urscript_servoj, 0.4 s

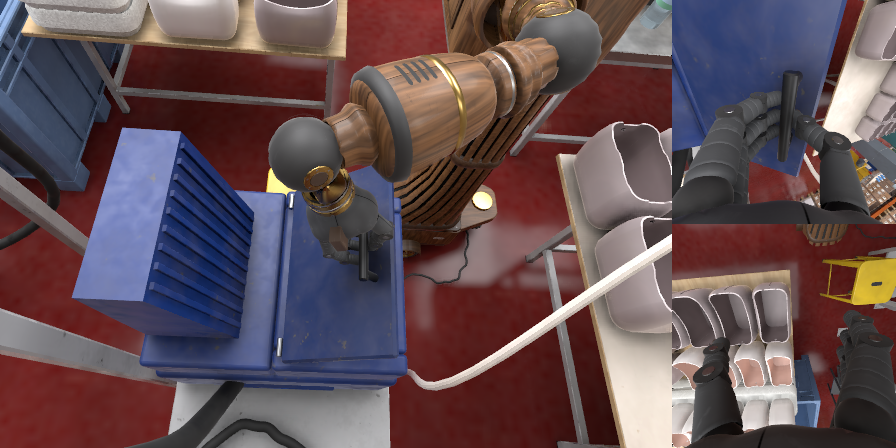R joints -5 144 118 -41 63 108, 434 -370 1369, 0 0 -100, 0 100 0, 126, tips 0 -75 145, 23 74 147, 0 74 147, -23 74 147. L joints -22 123 59 117 -105 -28, 382 718 1401, -38 3 -93, -93 0 38, 4, tips 0 12 145, 23 -9 147, 0 -9 147, -23 -10 146. Torso joints 939. Camera 457 951 1980, -5 -41 -91, -100 -3 7
servoj([-0.0949, 2.5168, 2.0516, -0.7117, 1.0954, 1.8801]) # right
rq_move(0) # right
set_thumb([0.000, -0.075, 0.145]) # right
set_index([0.023, 0.074, 0.147]) # right
set_middle([0.000, 0.074, 0.147]) # right
set_ring([-0.023, 0.074, 0.147]) # right
servoj([-0.3913, 2.1451, 1.0221, 2.0455, -1.8394, -0.4842]) # left
rq_move(247) # left
set_thumb([0.000, 0.012, 0.145]) # left
set_index([0.023, -0.009, 0.147]) # left
set_middle([0.000, -0.009, 0.147]) # left
set_ring([-0.023, -0.010, 0.146]) # left
set_torso([0.939])

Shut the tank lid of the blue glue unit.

servoj([-0.0977, 2.5185, 2.0494, -0.7101, 1.0943, 1.8782]) # right
servoj([-0.3317, 2.0298, 1.1436, 1.8850, -1.9092, -0.4194]) # left
rq_move(250) # left
set_thumb([0.000, 0.011, 0.145]) # left
